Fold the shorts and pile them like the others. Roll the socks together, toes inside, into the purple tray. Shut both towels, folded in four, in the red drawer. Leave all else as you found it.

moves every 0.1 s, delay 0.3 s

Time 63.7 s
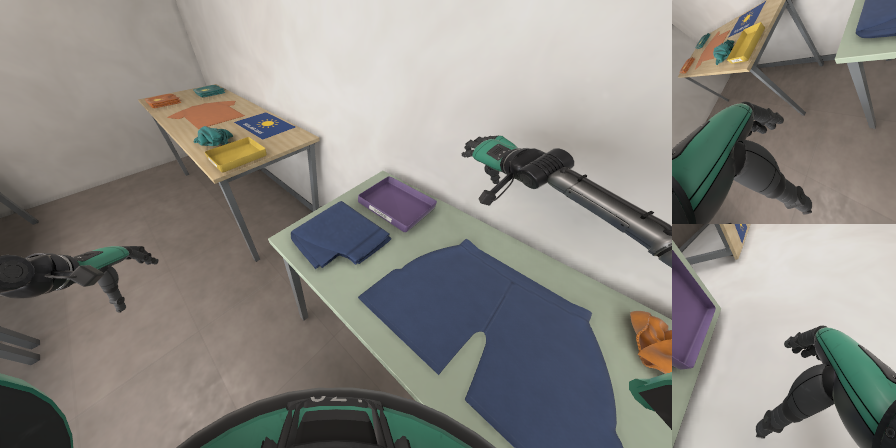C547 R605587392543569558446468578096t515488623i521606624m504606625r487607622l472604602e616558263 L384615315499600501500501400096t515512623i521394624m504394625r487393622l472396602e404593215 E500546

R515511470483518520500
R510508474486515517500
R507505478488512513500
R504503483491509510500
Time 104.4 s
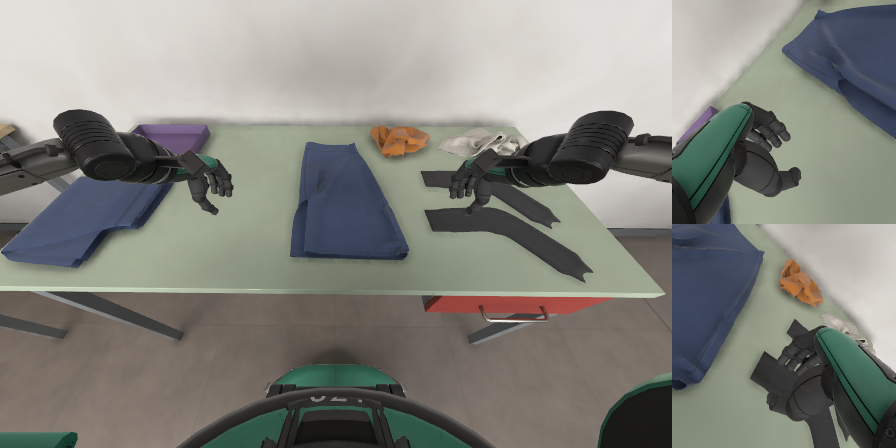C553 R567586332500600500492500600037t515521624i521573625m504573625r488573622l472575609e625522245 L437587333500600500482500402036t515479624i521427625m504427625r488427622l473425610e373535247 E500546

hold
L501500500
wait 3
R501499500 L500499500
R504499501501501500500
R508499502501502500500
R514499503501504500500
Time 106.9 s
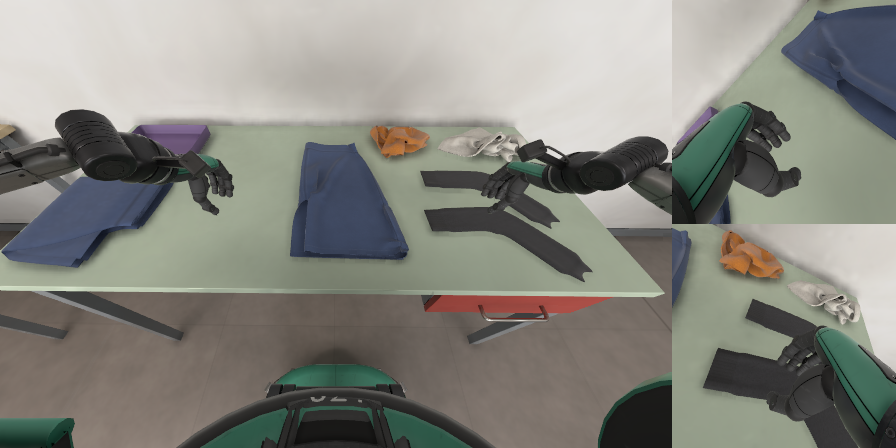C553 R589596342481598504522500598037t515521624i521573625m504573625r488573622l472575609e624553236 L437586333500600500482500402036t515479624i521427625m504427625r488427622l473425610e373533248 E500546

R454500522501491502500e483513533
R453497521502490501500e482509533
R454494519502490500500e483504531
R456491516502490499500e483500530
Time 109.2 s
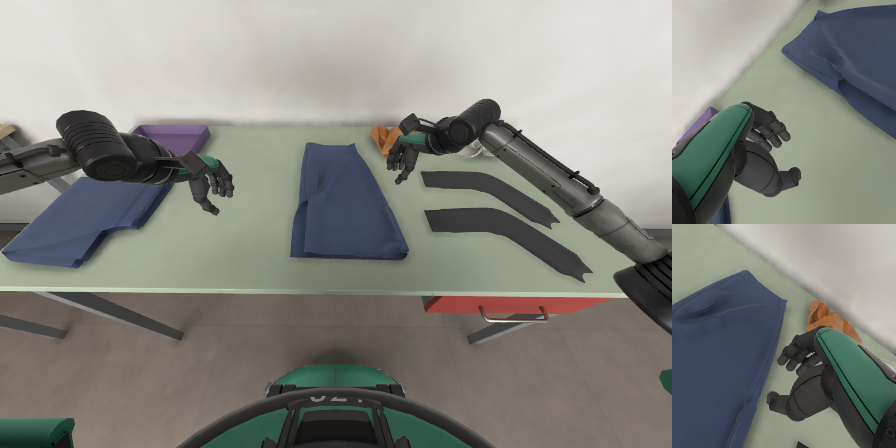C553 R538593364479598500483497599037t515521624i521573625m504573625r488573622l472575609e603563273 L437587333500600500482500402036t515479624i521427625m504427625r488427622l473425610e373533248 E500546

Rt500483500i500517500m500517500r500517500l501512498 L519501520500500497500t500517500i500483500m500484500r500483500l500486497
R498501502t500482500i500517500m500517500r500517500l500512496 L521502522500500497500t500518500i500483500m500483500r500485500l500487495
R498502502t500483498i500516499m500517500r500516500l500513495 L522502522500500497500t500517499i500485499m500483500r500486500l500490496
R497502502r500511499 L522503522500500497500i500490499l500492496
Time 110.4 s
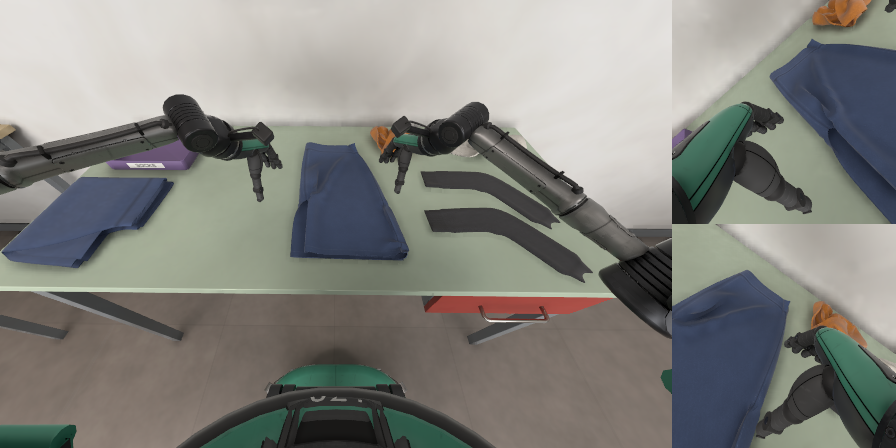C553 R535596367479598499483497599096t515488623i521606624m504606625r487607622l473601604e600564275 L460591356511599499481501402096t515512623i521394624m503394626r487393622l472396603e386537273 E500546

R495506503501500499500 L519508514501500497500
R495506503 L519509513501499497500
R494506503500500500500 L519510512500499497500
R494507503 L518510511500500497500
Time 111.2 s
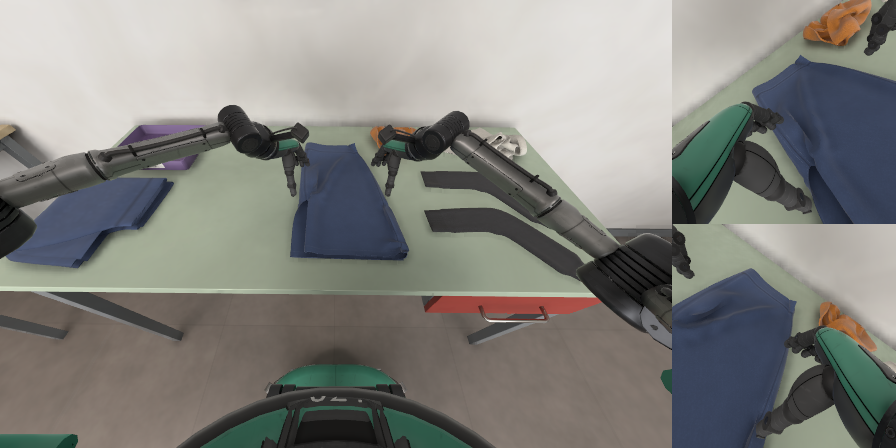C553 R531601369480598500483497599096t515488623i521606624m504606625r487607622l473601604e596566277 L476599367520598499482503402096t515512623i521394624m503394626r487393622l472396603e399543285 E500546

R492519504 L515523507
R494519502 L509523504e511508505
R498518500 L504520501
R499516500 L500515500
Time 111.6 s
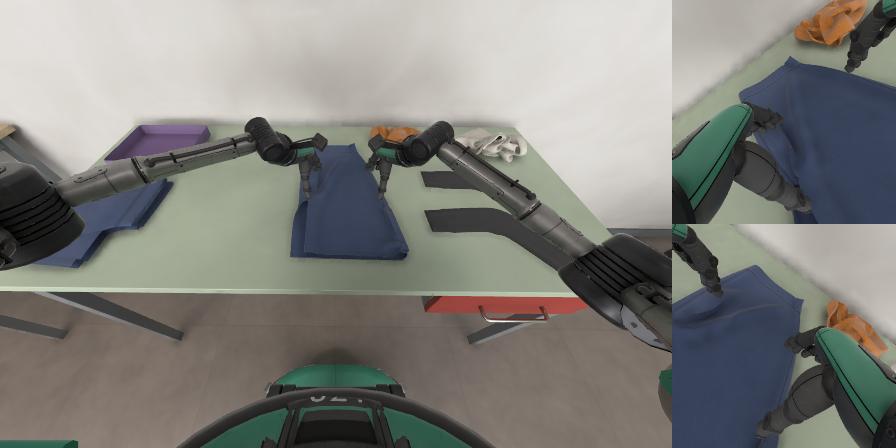C553 R527607371480598500483497599096t515488623i521606624m504606625r487607622l473601604e592568279 L484607372520598499481503402096t515512623i521394624m503394626r487393622l472396603e407548289 E500546

R500512500 L500512499
L500507499
R500502499
hold
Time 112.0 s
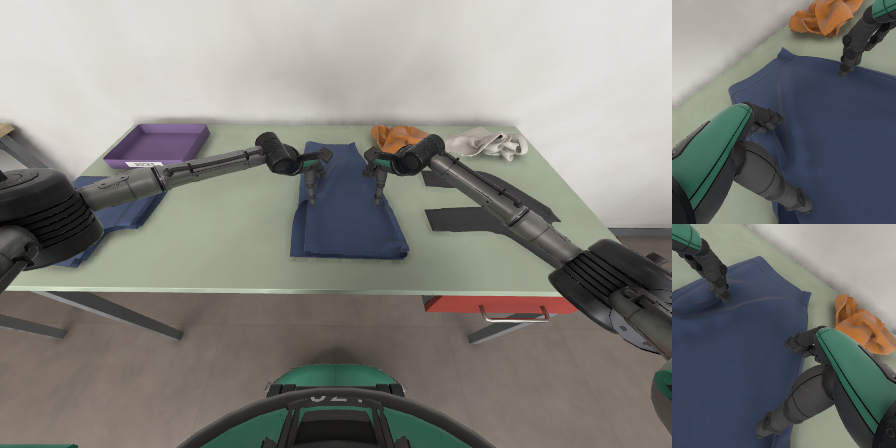C553 R526614372480598500483497599096t515488623i521606624m504606625r487607622l473601604e590571278 L486614372520598499482503402096t515512623i521394624m503394626r487393622l472396603e410550291 E500546

hold
R499502500 L500502500
R498505500 L500505500
R498507500 L500507500
R498507500 L500506500
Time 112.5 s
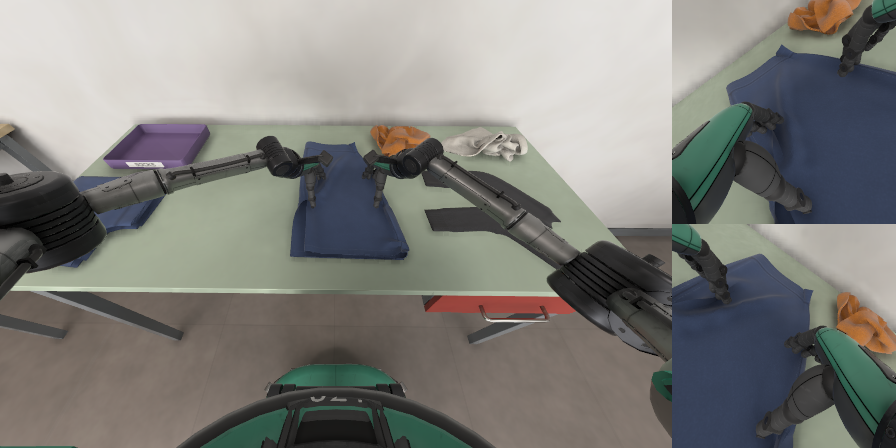C553 R526615372480598500483497599096t515488623i521606624m504606625r487607622l473601604e590571278 L486615372520598499482503402096t515512623i521394624m503394626r487393622l472396603e411551291 E500546

L500504500
L500502499
Lr500501500
hold
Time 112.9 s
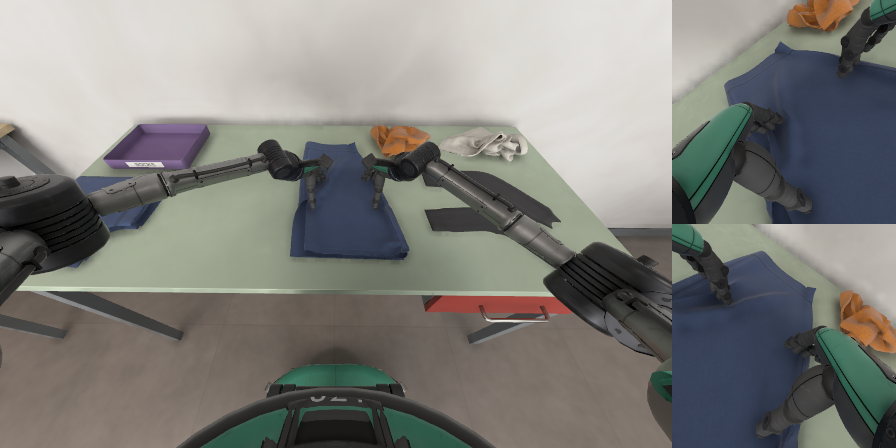C553 R525618372480598500483497599096t515488623i521606624m504606625r487607622l473601604e589572278 L486618372520598499482503402096t515512623i521394624m503394626r487393622l472396603e411552290 E500546

Lr501502500
R500501500e501497501 L500501500
R500502500 L500502500m501499500
hold
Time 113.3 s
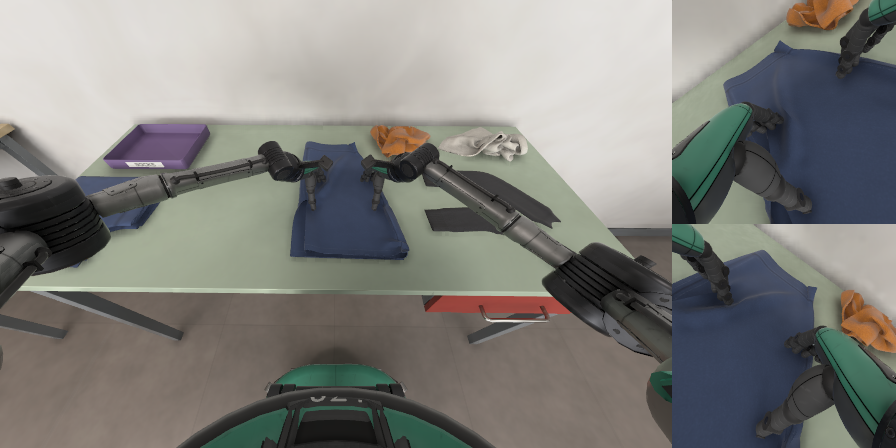C553 R525618372480598500483497599096t515488623i521606624m504606625r487607622l473601604e588572278 L486618372520598500482503402096t515512623i521394624m504394626r487392621l472396603e411553290 E500546

L500502499
hold
hold
R500501500 Lt500501500m499500499
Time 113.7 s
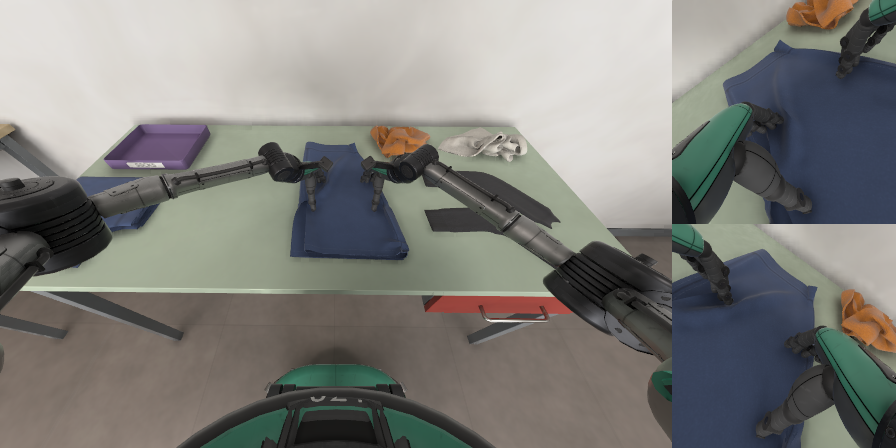C553 R525619372480598500483497599096t515488623i521606624m504606625r487607622l473601604e589572278 L486619372520598500482503402096t515512623i521394624m505394626r488393621l472396603e412553291 E500546

R500502500 L500502500r500502501
R500503500 L500503500
L500503500
hold
Lm499500501
Lr501502501
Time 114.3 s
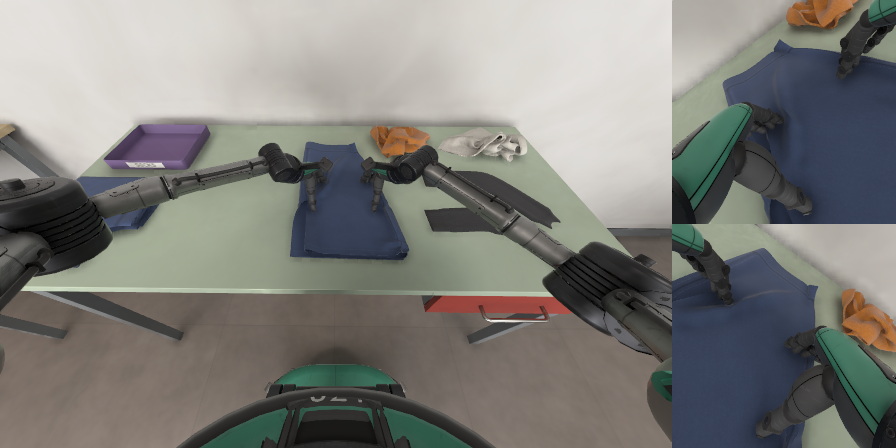C553 R525619372480598500483497599096t515488623i521606624m504606625r487607622l473601604e589572278 L486619372520598500482503402096t515512623i521394624m504394625r487393621l472396603e412553290 E500546

hold
L500503499
R500501500
Lt501500500
hold
Lr501503500
hold
Lm498499500
R500502500m499499501 Lt500499500
R500503500
Rr500499500
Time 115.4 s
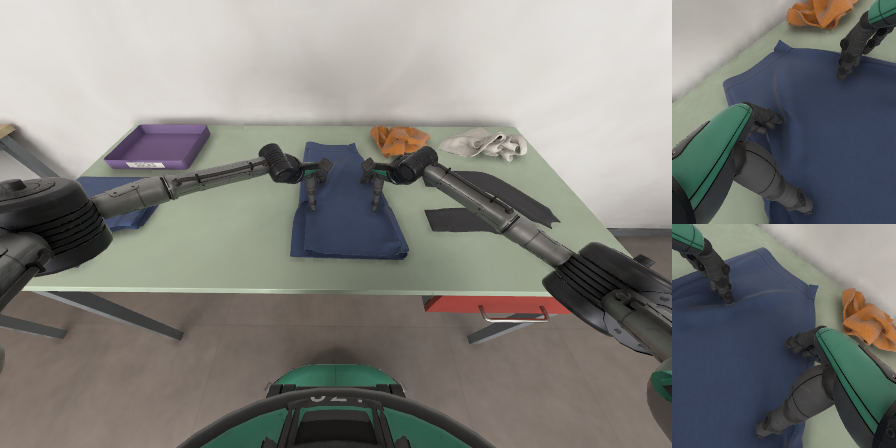C553 R525620372480598500483497599096t515488623i521606624m504607625r487607622l473601604e589572278 L486619372520598500482504402096t515513623i521394624m504394625r487393621l472396603e412553291 E500546

R500503500m500499500 Lr502502501
Lt500499500m499500501
Lt500498500
hold
Rr500499499 Lt500497500r501503501
Rt500509502i500496501m500494500r500495500l500495503 Lt500487503i500504502m500506500r500506500l500504502
Rr500494500 Lt500488502
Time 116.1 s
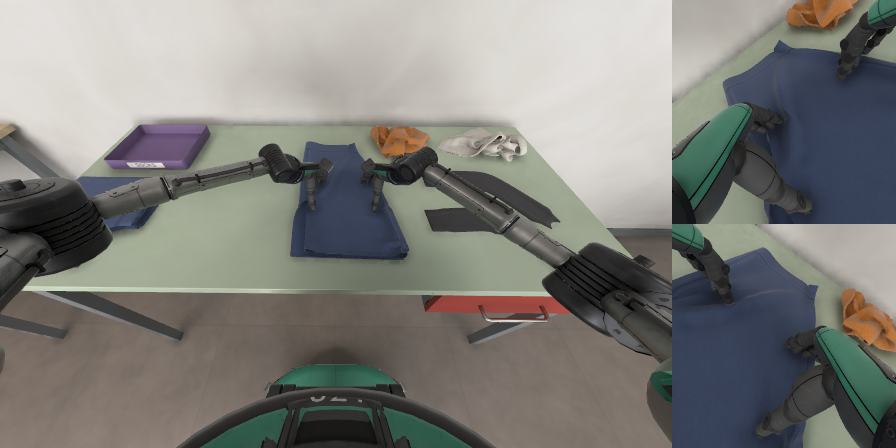C553 R525620372480598500483496599096t515488623i521606624m504607625r487607622l472601604e589572278 L486619372520598500482504402096t515511623i521394624m504393626r488393621l472396603e412553291 E500546

Rt500509501i500495501r500494500 Li500505501r500505500l500504502
R500503501i500494500m500494500r500494500l500498501 Li500506500m500505500r500506500l499505502
Rt500506500m500494500r500494500l500498501 Lt499494500r500506500l499505502
Rt500507501i500496500m500494501r500493501l500498501 Lt499494500i500504500m499505500r500506500l500505502
Rt499508501i500495500m500493501r500494501l500496502 Li500505500m499506500r500507501l500505501
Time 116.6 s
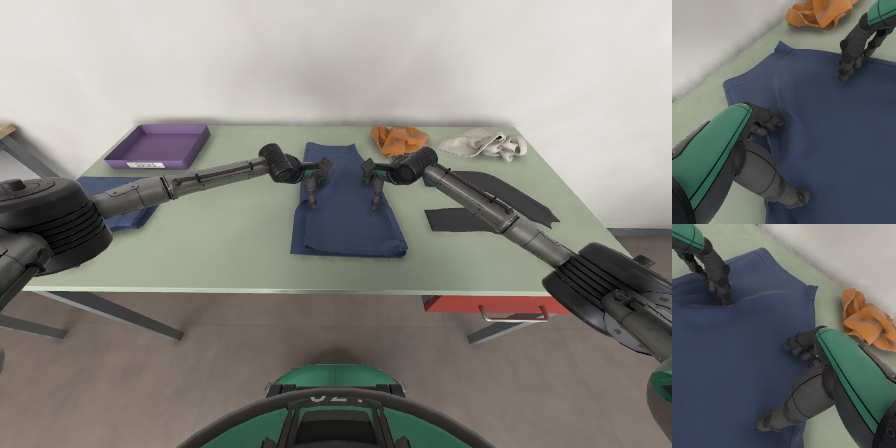C553 R525620372480598500483496599095t515492624i521602625m504603625r487602621l472596606e588572279 L486619372520598500482504402091t516504624i521398625m504397625r487397621l473402606e412553291 E500546

Rt499508501i500495500r500494500l500496502 Lt499493500i500505500r500507501
Ri500496500m500495500r500495500l500496501 Lt500493501i500504500m499506501r500507501l500503500
Rt500505500i500495500m499495500r500495500l500496501 Lt500493501i500505500m499506501l500503500
Rt500505500i500495500m499495500r500494500l500497500 Lt500493500i500505500r501505500l500504500
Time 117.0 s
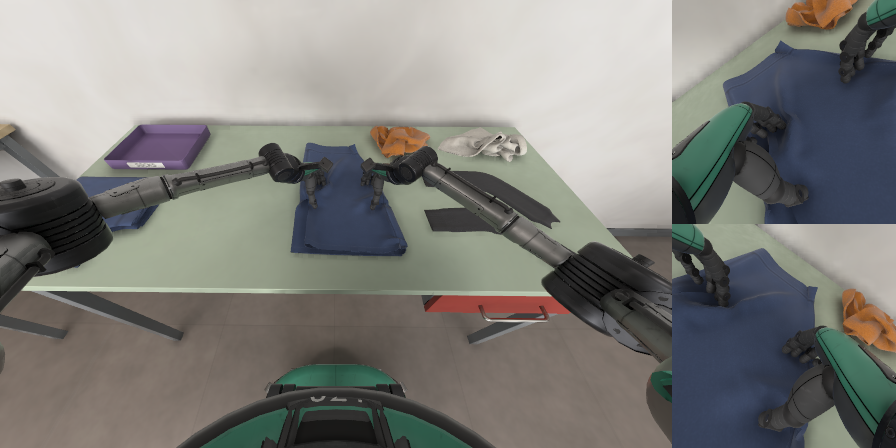C553 R525620372480598500483496598083t516498624i521594626m504598625r488595622l472593608e588572279 L486619372520598500482503402081t515500624i521406626m505401625r487403621l473412609e412553291 E500546

Ri500495500m499495500 Lt499495500i500505500m500505500r501505500
Rt499505500i500495500m500495500r500495500l499502499 Lt499495500i500505500r500505500l500503500
Rt499505500i500495500m500495500r500495500l499503498 Lt499494500i500505500m499505500r500505500l500503500
Rt500506500i500495500m500495500r500495500l499503498 Li500505500m499505500r500505500
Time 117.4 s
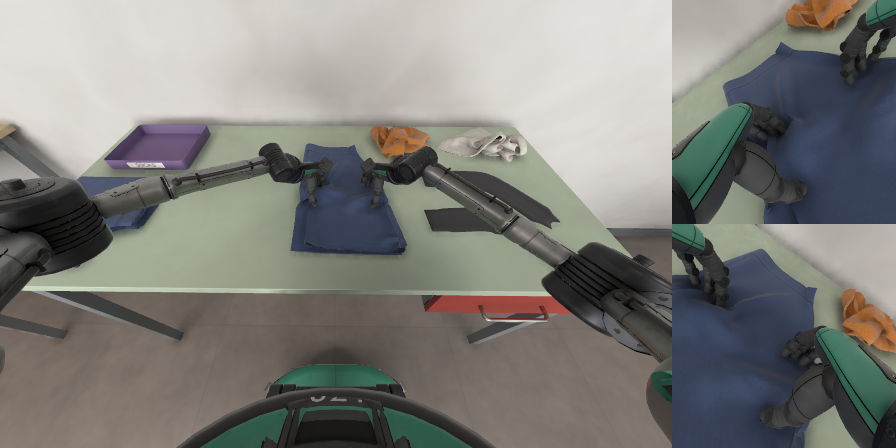C553 R525620372480598500483496598075t515501624i521588625m504595625r488590621l473585610e588572279 L486619372520598500481504402073t516496624i521411625m504405625r487407622l473416610e412553291 E500546

Rt500506500i500495500m499495500r500495500l499505498 Li500505500m499505500r500505500l500503500
Rt500506500i500495500m499495500r499495500l499508498 Lt500494500i500505500m499505500r500505500l500503500
Rt499506500i500495500m499495501r499495500 Li500505500m499505500r500505500l500503500
Rt499506500i500495500m500495501r500495500 Lt500494500i500505500m500505500r500505500l500503500
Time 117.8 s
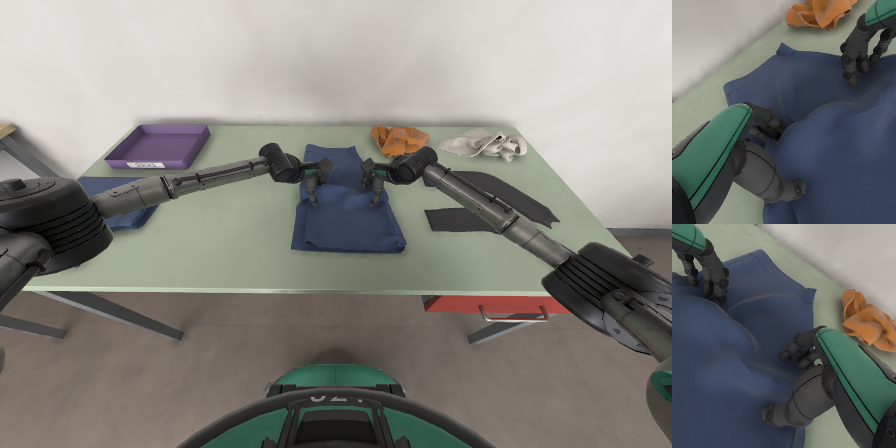C553 R525620372480598500483496598065t515505624i521581625m505590625r488585621l473582611e588572279 L486619372521598500481504402064t515493624i521418625m505410625r487411621l473421610e412553291 E500546

Rt500506500i500495500m500495500r500495500 Li500505500m500505500r500505500l500503500
Rt500506500i500495500m500495500r500495500 Lt499495500i500506500m500505500r500505500l500503500
Rt500505500i500495500m499495500r500495500 Lt499495500i500506500m499505500r500505500l500504500
R501504500t500505500i500495500m499495500r500495500 Lt500495500i500506500m499505500r500505500
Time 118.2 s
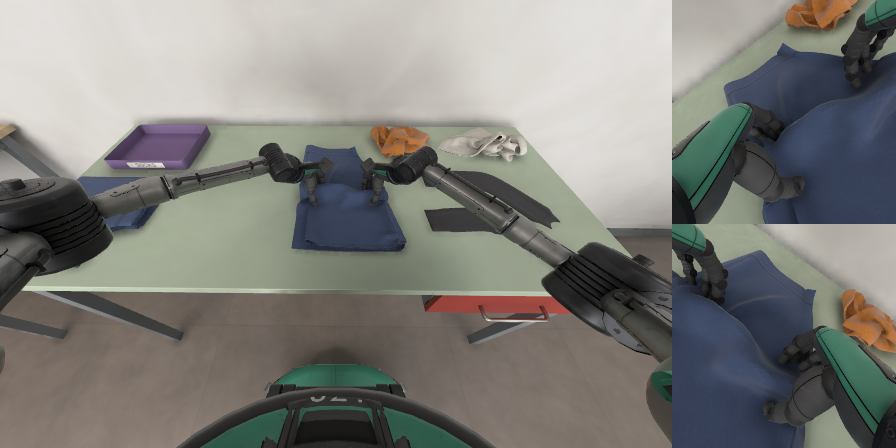C553 R524620372479598500483496598056t515510624i521575625m504585625r487580621l472590609e588572279 L486619372521598500481504402055t516489624i521424626m504414625r487415621l473424610e412553291 E500546

Rt500505500i500495500m499495500r500495500 Lt500495500i500506499m499504500r500505500l500504500
Ri500494500m500495500r500495500 Lt500495500i500506499m500504500r500505500l500505500
Rt499505500i500494500m500495500r500495500 Lt500495500i500506500m500504500r500505500l500505500
Ri500494500m500495500r500495500 Lt499495500m500504500r500505500l500506500
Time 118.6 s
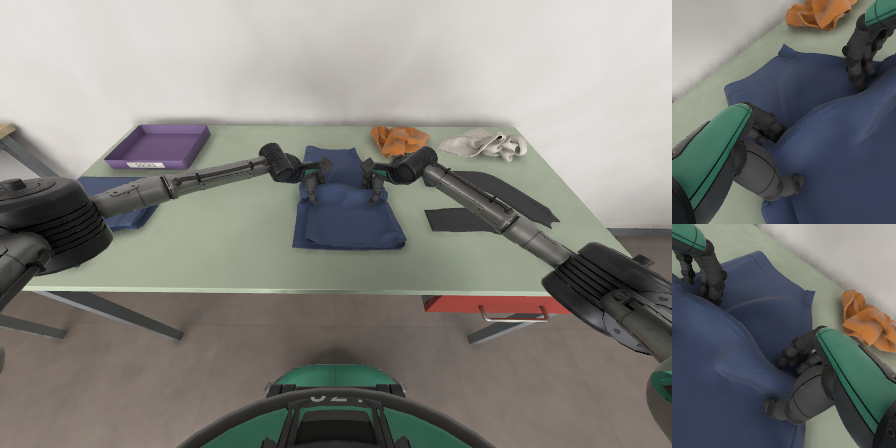C553 R524620372479598500483496598046t515514624i521569626m504581625r488575621l472590609e588572279 L486619372521598500481504402046t515486624i521430626m504420625r488420621l473429610e412553291 E500546

Rt500505500i500494500m499496500r500495500 Lt499495500i500505500m499504500r500505500l500506500
Rt500505500i500494500m499496501r499495500 Lt499494500i500506500m499504501r500505500l500506500
Rt500505500i500493500m500496501r499495500 Lt500494500i500506500m500504501r500505500l500506500
Rt500505499i500493499m500495500r500495500 Lt500494500i500507500m500504501r500505500l500506499
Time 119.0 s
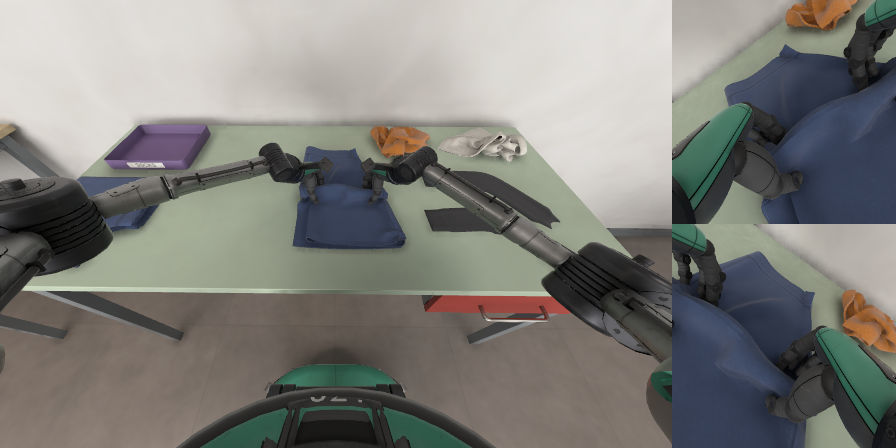C553 R524620372479598500483496598037t515517624i521562626m505576625r488570622l472590609e588572279 L486619372521598500481504402039t516484624i521436626m505424625r488423621l473434610e412553291 E500546

Rt500506500i500492499m500495500r500495500 Lt500493500i500507499m500505500r500505500l500506499
Ri500493499m499495500r500495500 Lt500493500i500508499m500505500r500505500l500506500
Rt499505500m499495500r500495500 Lt500492499i500508499m500505500r499505500l500505500
Rt500506500i500496499m500495500r500494500 Lt499492499i500507499m499505500r499505500l500505500
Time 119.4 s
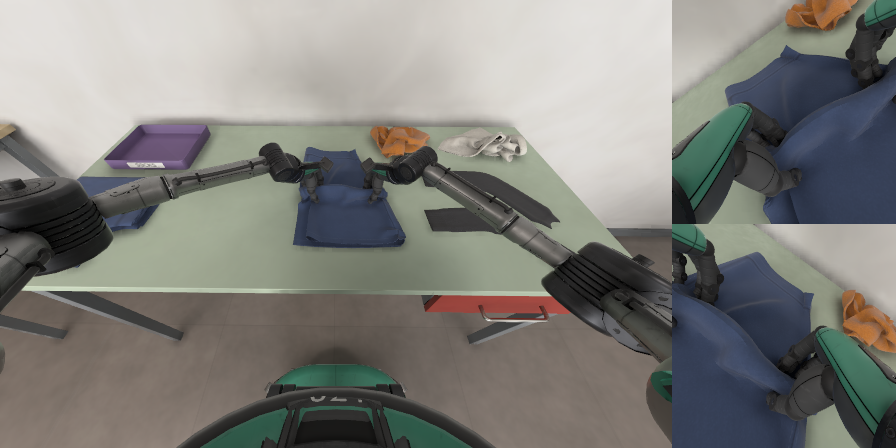C553 R524620372479598501483496598026t515521625i521554626m505570625r487565622l472590609e588572279 L486619372521598500481504402029t515479625i521442626m504429625r488429622l472443609e412553291 E500546

Rt500507499m500495500r500494500 Lt499491499i500507498m499505500r500505500
Rt500507499m500495500r500494500 Lt499495500i499503499m500505500r500505500
Rt500503499m500495500r500494499 Lt500498499i499503499m500505500r500505500l501501500
Rm500495500r500494499 Lm500505500r500506500
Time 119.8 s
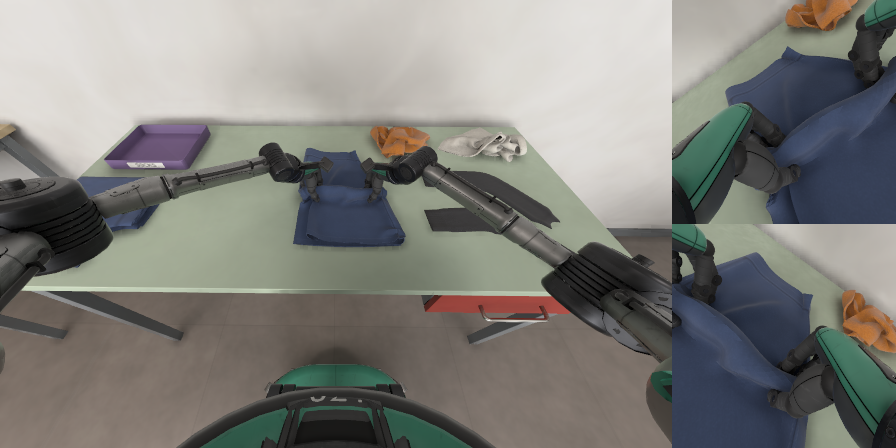C553 R524620372479598501483496598017t515525625i521549625m504564625r488559622l472590609e588572279 L486619372521598500481504402018t516475625i522448626m504435625r487435622l472449609e412553291 E500546

Rm500495500r500494499 Lm500506499r500506500
Rt500502500m500495500r500495500 Lm500506500r500506499
Rm500495500r500495500 Lm500506500r500507499
Rt500511498i499495498m500498499 Lm500506500r500506499
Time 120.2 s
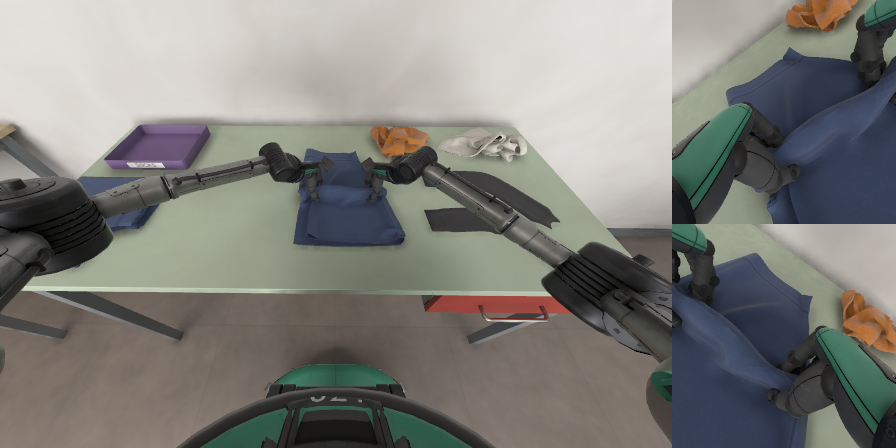C553 R524620372480598501483496598014t515525625i521547625m504559625r488554622l472590609e588572279 L486619373521598500481504402015t515475625i521450626m504440626r487440622l472451609e412553291 E500546

Rt502529491i498487494m500494497l501499500 Lt500488498i499505498m500503498r500507500
Rt504543481i497480489m500490494l501498501 Lt502471491i498514494m500507496r500507500
Rt505544478i497478487m501490495r501494497l500498501 Lt504458482i497522489m501511494
Rt505543478m501492496l500498501 Lt506455478i499525487m501511495r502507496
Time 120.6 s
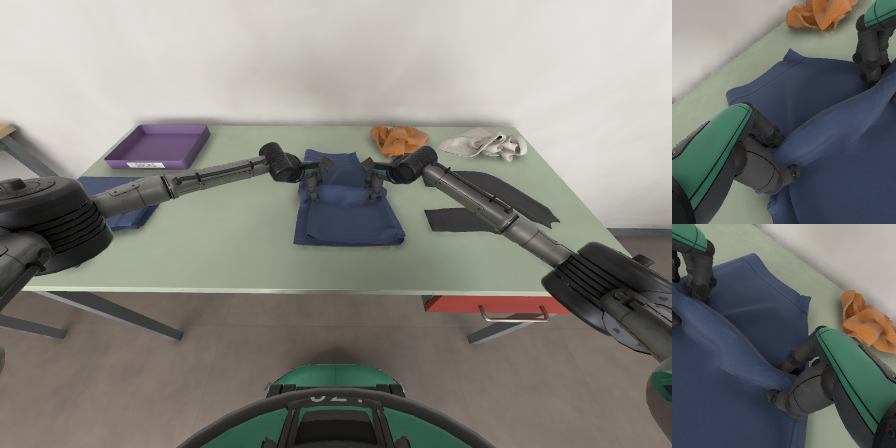C553 R524619372479598501483496598012t516524625i521547624m504556626r487549622l472590609e588572279 L486619373521598500481504402013t516475625i521450625m504444626r487446622l473451609e412553291 E500546

Rl500499500 Lt506456477i499525486r502508496
Rt504542478r501496498 Lt505456477m500509496r501506497
Rm500491496 Lt505456477
Rl500499500 Lm500510495
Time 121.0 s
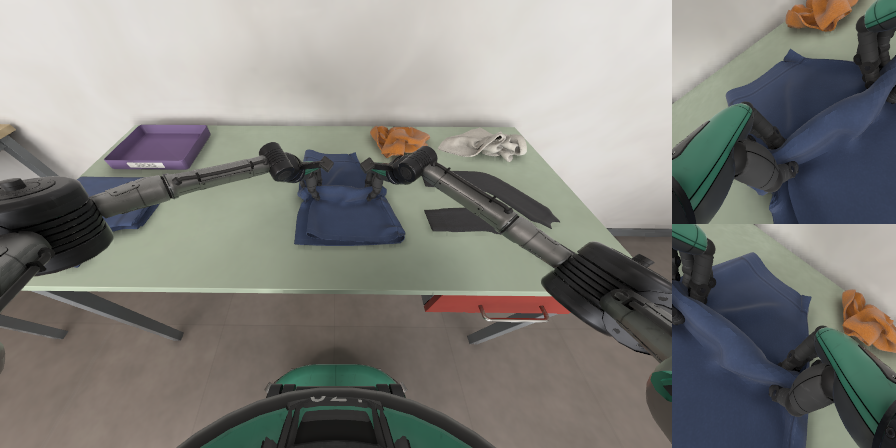C553 R524620372479598500483496598005t516530624i521548625m505552623r488546621l472588610e588572279 L486619373521598500481504402005t516470624i521451625m505450623r487451622l473451609e412553291 E500546

Lt505456477
Rt504542478l500498500 Lr502505498
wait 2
Rl500499500
hold
